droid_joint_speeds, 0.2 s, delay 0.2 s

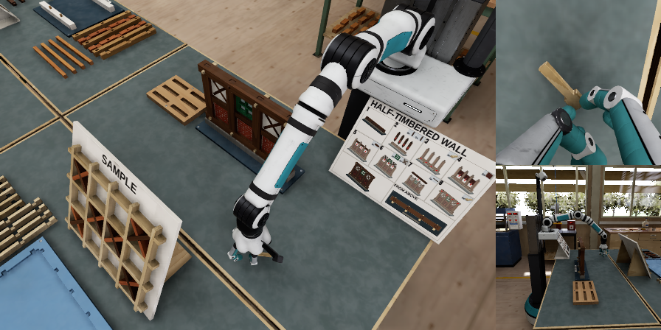R joints -1 70 63 0 47 57, 732 10 46, 1 0 -100, 55 -83 0, 54, tips 0 28 100, 13 -2 144, 23 32 146, -23 31 147, -12 -2 144. Torso joints 794. Base. Camera 1013 269 1007, -43 -41 -81, -68 73 -1

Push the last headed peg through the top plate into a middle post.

[0.00, -0.18, 0.39, 0.00, -0.21, 0.00, 0.65, 0.000, 0.000, 0.000, 0.000, 0.000, 0.000, 0.000, 0.000, 0.000, 0.000, 0.000, 0.000, 0.000, 0.000, 0.000, 0.000, 0.000, 0.000, 0.00]
